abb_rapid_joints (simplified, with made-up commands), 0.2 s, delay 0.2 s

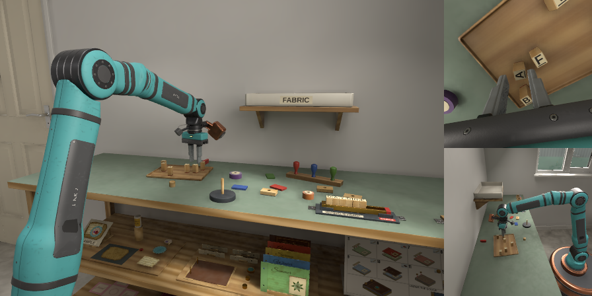R joints 10 14 93 0 73 10, 778 -129 866, 0 0 -100, 35 94 0, 30. Base. Camera -366 -519 1163, 95 22 -20, 23 -97 -1
MoveAbsJ [10.2,13.9,92.7,0.2,73.1,10.0], v10, fine, tool0;
g_MoveTo 29.9;
Set_base [0.0,0.0,0.0];

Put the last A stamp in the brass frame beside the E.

MoveAbsJ [10.2,14.5,94.7,0.2,70.4,10.0], v50, fine, tool0;
Set_base [-0.1,0.1,0.0];
